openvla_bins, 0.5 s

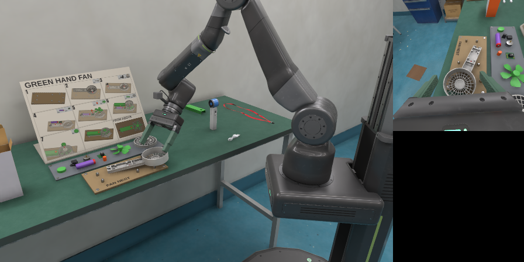R -145 46 1012, -43 87 -25, -78 -21 59, 102. Base. Camera 1335, 0 -91 -41

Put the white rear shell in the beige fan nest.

130 141 135 128 128 128 236 128 128 128
